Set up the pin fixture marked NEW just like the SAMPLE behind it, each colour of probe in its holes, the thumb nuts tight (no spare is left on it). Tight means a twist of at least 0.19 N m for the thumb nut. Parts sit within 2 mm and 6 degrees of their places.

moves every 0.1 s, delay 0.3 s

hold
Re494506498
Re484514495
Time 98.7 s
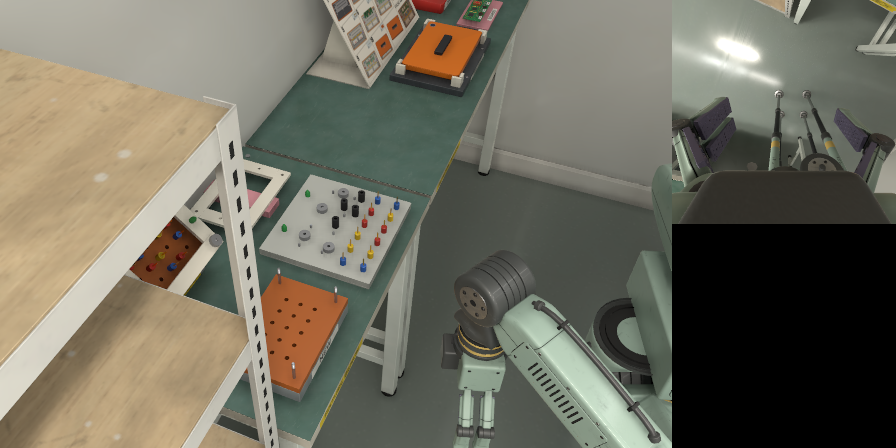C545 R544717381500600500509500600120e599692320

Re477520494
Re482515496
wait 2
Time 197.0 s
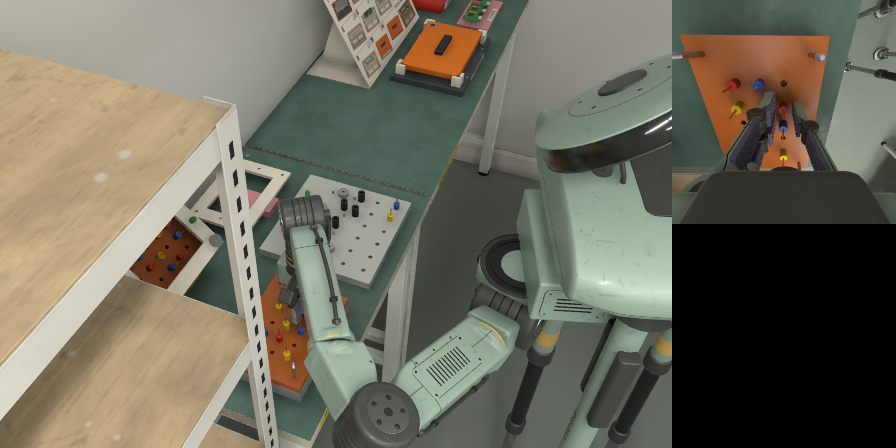C545 R485759455500600500592500460021e511712370

R507482536500500500503e481479529
R508493547e474484537
R509498551e473485542
R510500553e474486546
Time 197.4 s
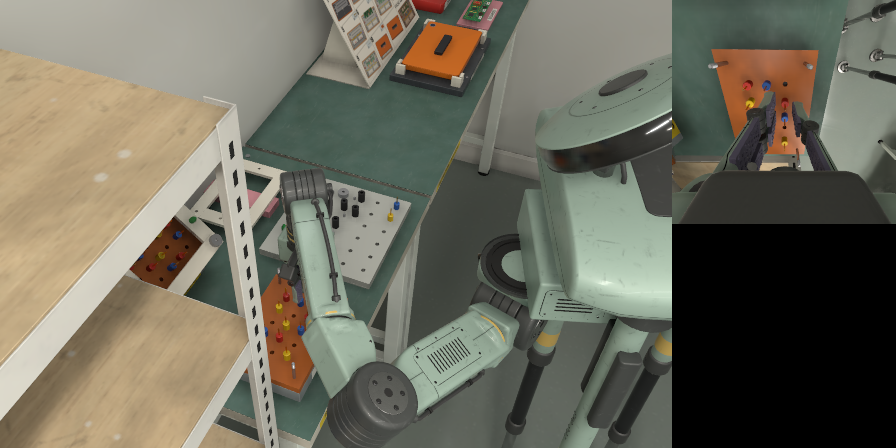C545 R487748463500600500592500460021e507704377

R510500552e478487546
R509500552e481489548
R509500553e478500551
R509500552e478508553
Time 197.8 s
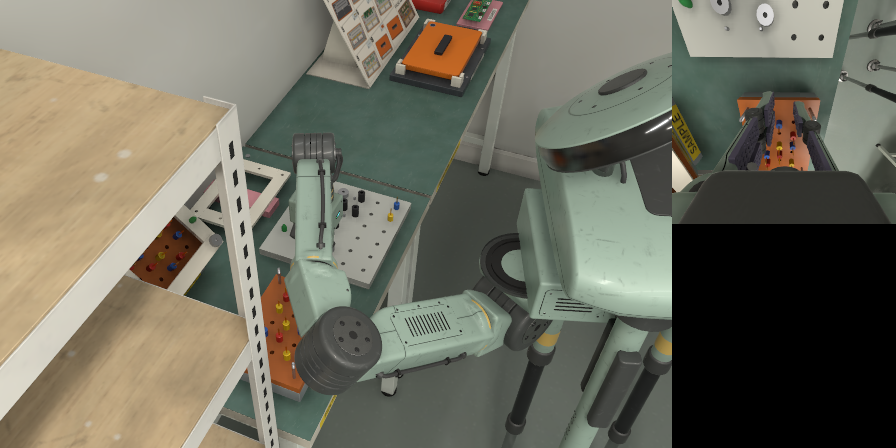C545 R491747485500600500592500460024e497698395

R509501552
R509502549
R509504546
R507511537
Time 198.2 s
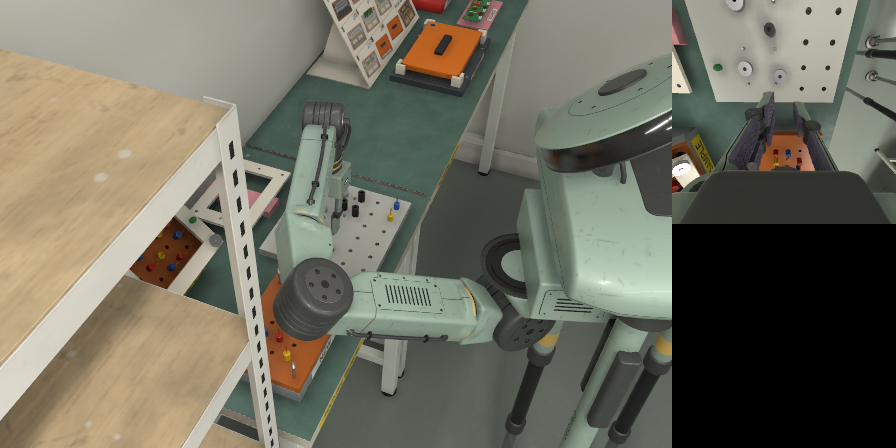C545 R495747506501600500592499460024e489698417

R505520529e497505527
R502527516e497508515
R501528507e496510505
R500521501
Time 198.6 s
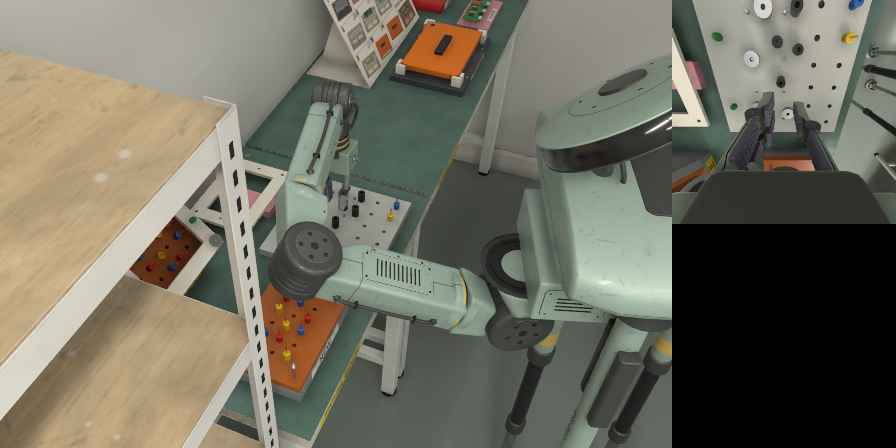C545 R498752523500600500592500460024e486699434

R500514500
R500507499
hold
R500500500
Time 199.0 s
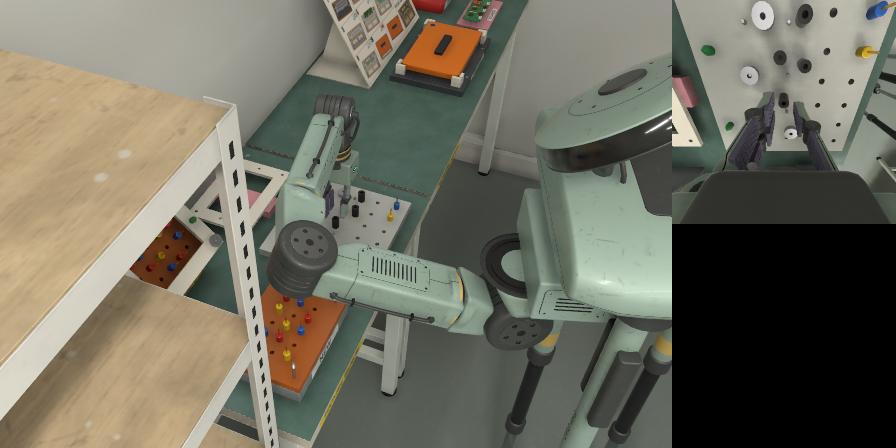C545 R499761524500600500592500460024e485703435

hold
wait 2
R500505500
R500510500
R500512500
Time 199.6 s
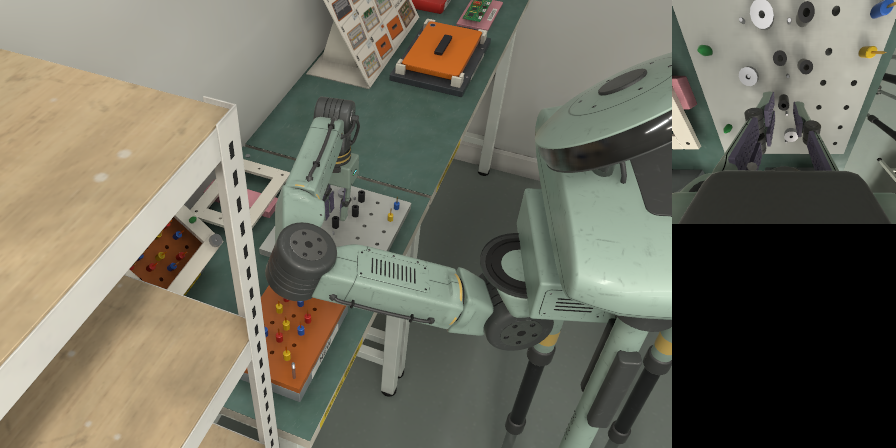C545 R499761524500600500592500460024e485703435

R500510500
R500506500
hold
hold
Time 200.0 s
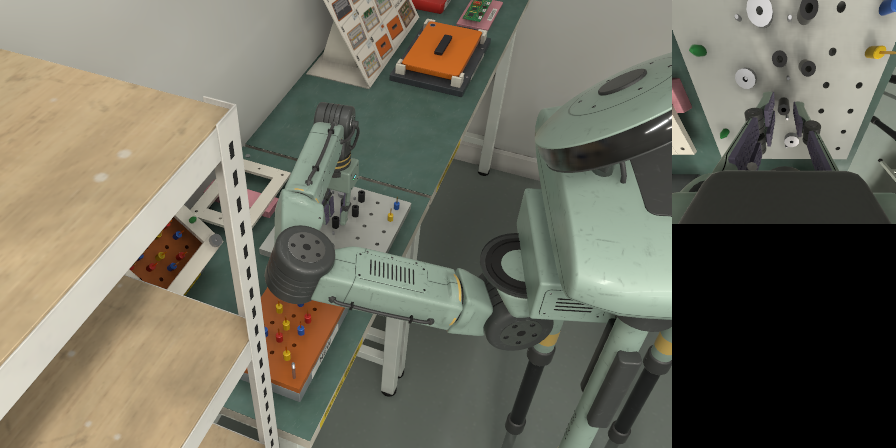C545 R499766524500600500592500460024e484705435

R500500500500500500476
hold
hold
hold
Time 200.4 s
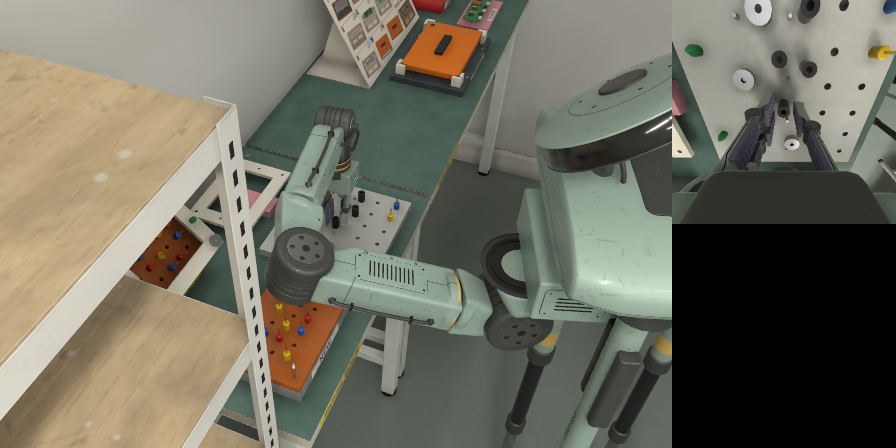C545 R499766524500600500592500460023e484706435

hold
hold
hold
hold
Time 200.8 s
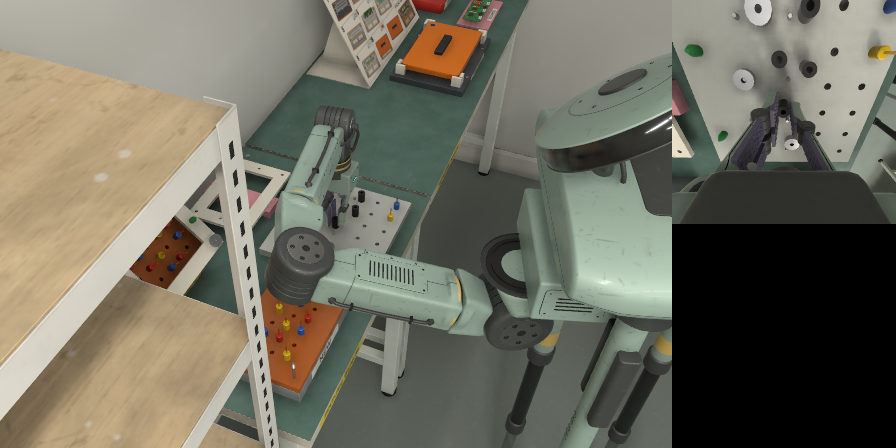C545 R499766524500600500592500460014e484706435

hold
hold
R500493500
R500484500
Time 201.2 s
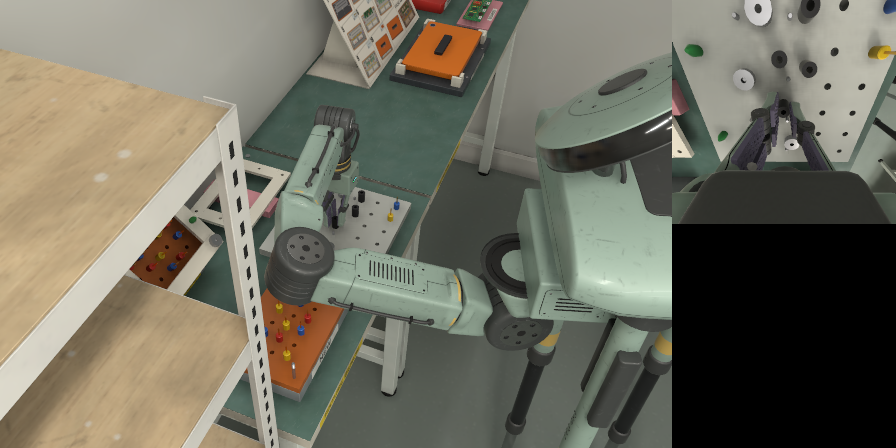C545 R499766524500600500592500460013e484706435

R500471500e506483501
R500462499
R497458494
R493459487
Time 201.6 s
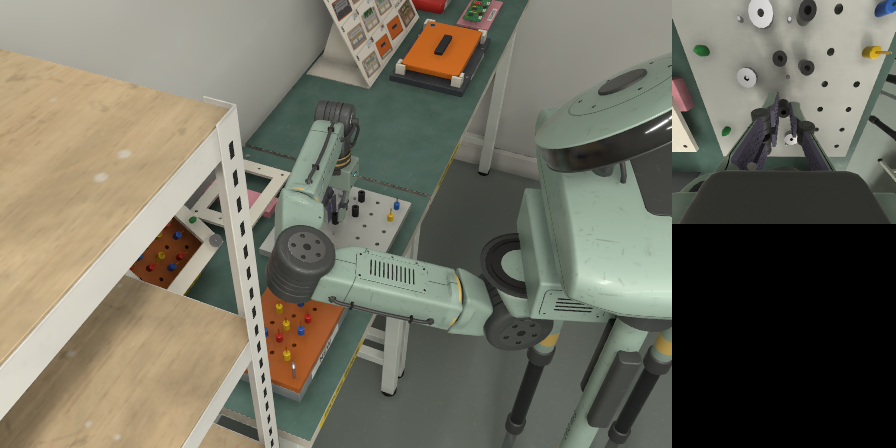C545 R499760524500600501592500460013e485703435

R486471474e506489476
R480483462e505495464
R477493454e505502456
R475498450e506507454
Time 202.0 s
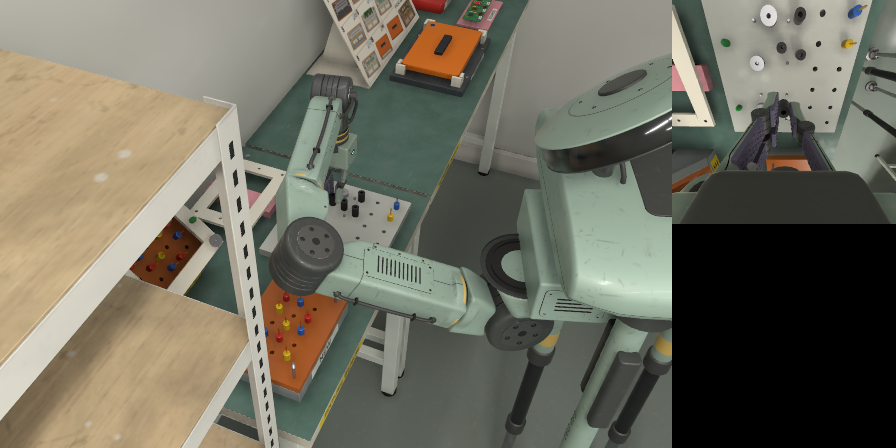C545 R496744519500600501592500460013e488696429

R474501449e508509454
R474500451e510509457
R474500450e512510459
R475500450e514509461
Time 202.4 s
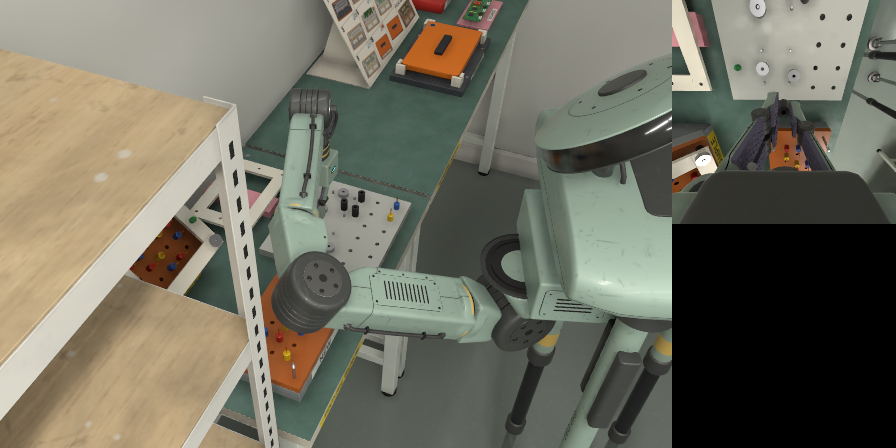C545 R486742499500600501592500460013e490699410

R475500450e515510463
R474500450e516510465
R474501451e520501468
R474501450e524493469
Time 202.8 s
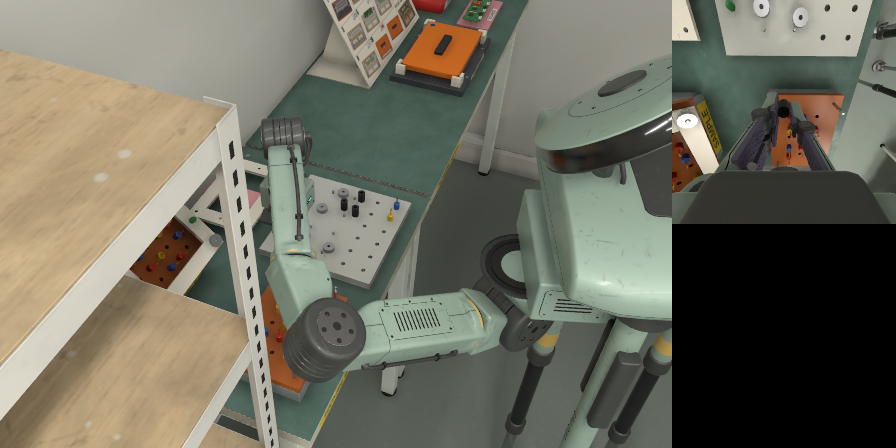C545 R475742479500600501592500460013e496703393

R474500449e523496472
R475500450e518505476
R476500453e515508480
R477501457e513505484
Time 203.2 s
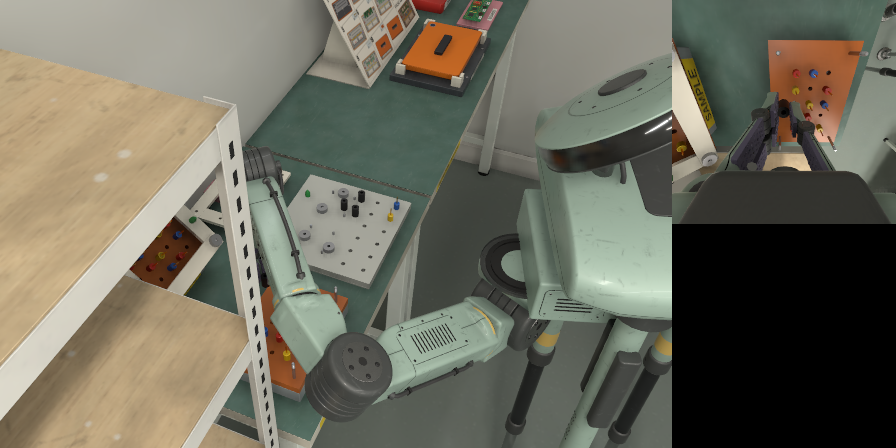C545 R464742458500600501592500460013e504703380

R482505464e513498488
R486509473e512493491
R500501499500501500500
hold
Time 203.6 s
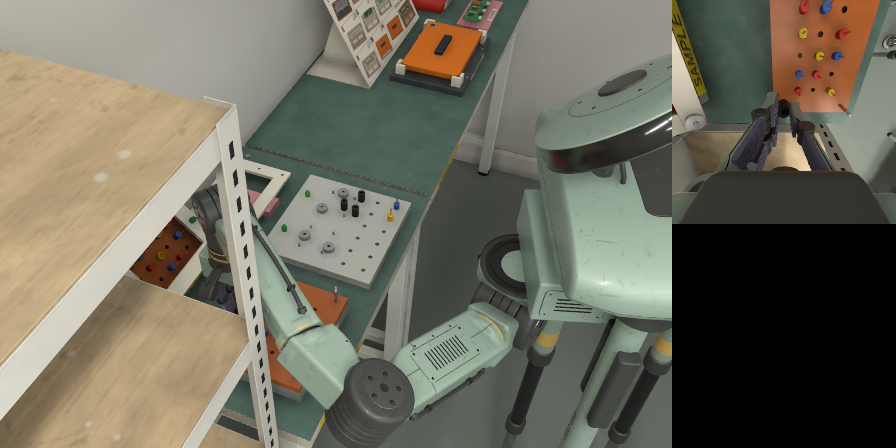C545 R456742444501600501592500460013e509706374

hold
hold
hold
B499498500
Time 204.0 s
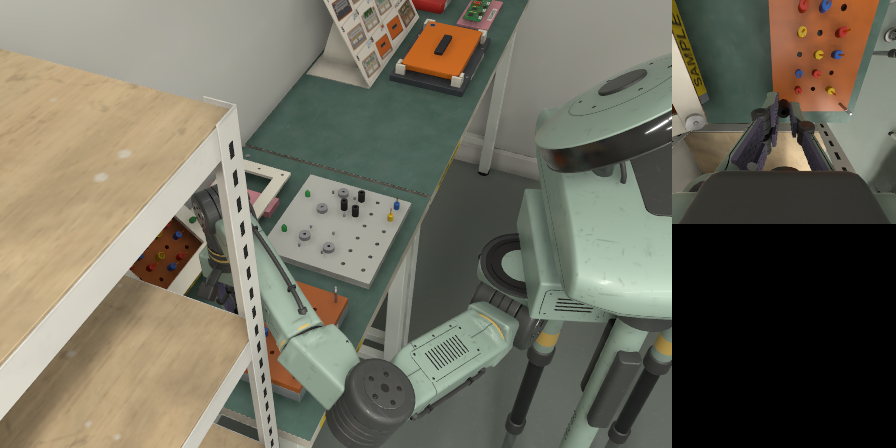C545 R456743443500600501591500459013e509706374

B498493500
B495486500
B492477500
B490469500
B489464500
B488462500
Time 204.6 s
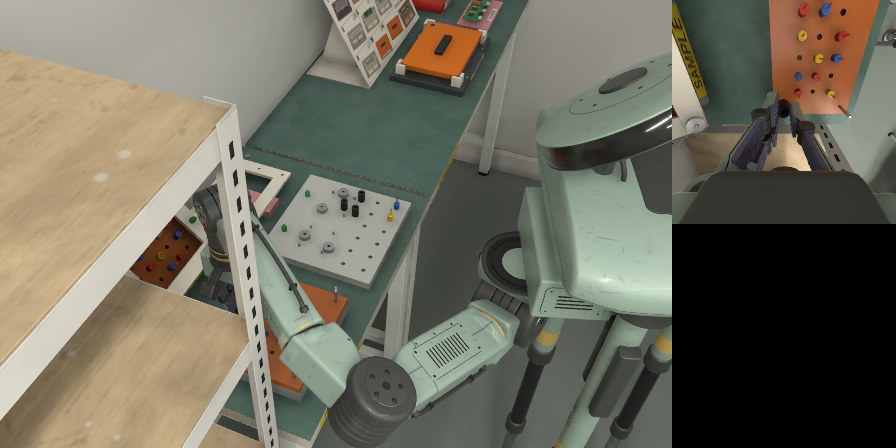C545 R458743447501600501591500459013e511706379

B487461501
B487462501
B488465501
B490470500
